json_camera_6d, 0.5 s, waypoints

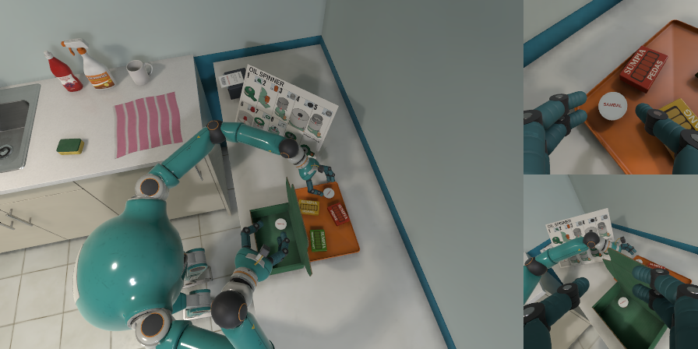R 22 152 794, 38 -52 77, 85 52 -7, 48, tips 0 -33 146, 12 32 146, -12 32 147. L 252 45 1198, 66 59 46, -56 80 -22, 54, tips 0 37 145, 12 -35 146, -12 -35 146. Base. Camera 1164, -4 -46 -89
{"right": {"position": [0.022, 0.152, 0.794], "rotation": [0.366, -0.678, -0.637, 0.851, 0.521, -0.066], "gripper": 0.048, "thumb": [0.000, -0.033, 0.146], "index": [0.012, 0.032, 0.146], "middle": [-0.012, 0.032, 0.147]}, "left": {"position": [0.252, 0.045, 1.198], "rotation": [0.499, 0.113, -0.859, -0.562, 0.797, -0.221], "gripper": 0.054, "thumb": [0.000, 0.037, 0.145], "index": [0.012, -0.035, 0.146], "middle": [-0.012, -0.035, 0.146]}, "base": [0.000, 0.000, 0.000]}

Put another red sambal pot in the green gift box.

{"right": {"position": [0.022, 0.152, 0.794], "rotation": [0.366, -0.680, -0.635, 0.851, 0.521, -0.066], "gripper": 0.049, "thumb": [0.000, -0.034, 0.146], "index": [0.012, 0.032, 0.147], "middle": [-0.012, 0.033, 0.146]}, "left": {"position": [0.274, 0.075, 1.234], "rotation": [0.497, 0.114, -0.860, -0.562, 0.797, -0.219], "gripper": 0.054, "thumb": [0.000, 0.036, 0.145], "index": [0.012, -0.034, 0.147], "middle": [-0.012, -0.034, 0.147]}, "base": [0.000, 0.000, 0.000]}
